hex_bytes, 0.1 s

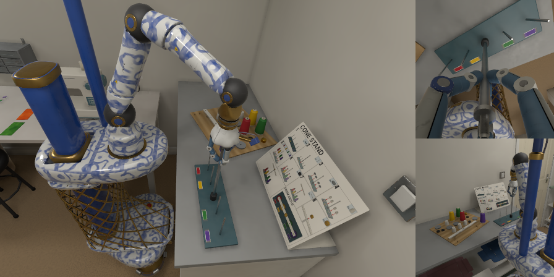R 91 501 475, 0 100 1, -76 1 -65, 5, tips 0 -11 146, 10 5 146, -7 6 145. Base. Camera 1603, 6 66 75, 100 -9 0

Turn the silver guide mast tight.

7FF805801801801854DA2800800800800800800800800800800800800
